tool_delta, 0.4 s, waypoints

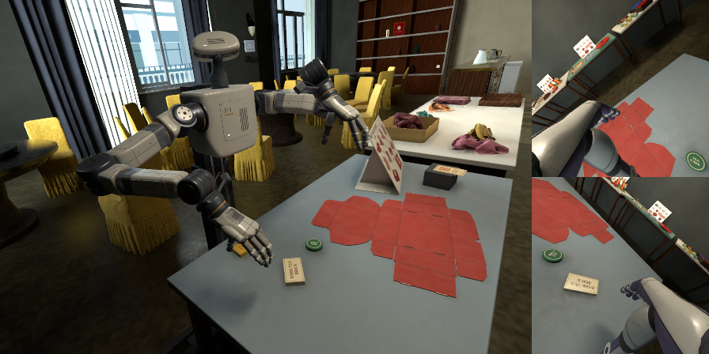R -81 459 570, 3 100 5, 92 -1 -38, 96, tips 15 -12 123, 21 106 124, 4 106 125, -13 107 122, -28 104 102. L 206 245 770, 0 100 0, -75 0 66, 96, tips 15 12 123, 21 -106 124, 4 -106 125, -13 -107 122, -28 -104 102. Base. Camera 597, -3 40 92, 100 8 0

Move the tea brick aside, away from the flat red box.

R602585500503494453500 L500500501
